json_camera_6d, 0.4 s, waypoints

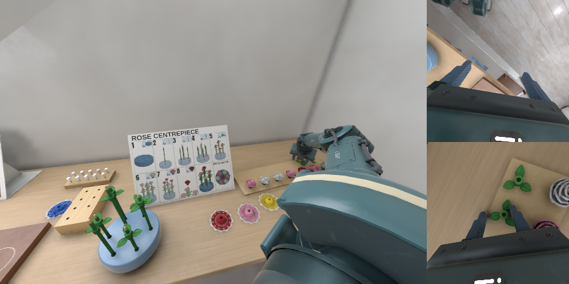R 501 105 824, 30 56 78, 79 31 -53, 52. L -453 295 66, 0 87 50, -73 34 -59, 110. Base. Head -43 30. Camera 523, 0 -87 -50
{"right": {"position": [0.501, 0.105, 0.824], "rotation": [0.538, -0.770, 0.344, 0.788, 0.315, -0.529], "gripper": 0.052}, "left": {"position": [-0.453, 0.295, 0.066], "rotation": [0.680, 0.365, -0.637, -0.734, 0.338, -0.590], "gripper": 0.110}, "base": [0.000, 0.000, 0.000], "head": [-0.746, 0.519]}

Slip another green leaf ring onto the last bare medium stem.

{"right": {"position": [0.500, 0.107, 0.825], "rotation": [0.539, -0.769, 0.345, 0.788, 0.316, -0.528], "gripper": 0.006}, "left": {"position": [-0.452, 0.295, 0.066], "rotation": [0.680, 0.364, -0.637, -0.734, 0.337, -0.590], "gripper": 0.110}, "base": [0.000, 0.000, 0.000], "head": [-0.745, 0.520]}
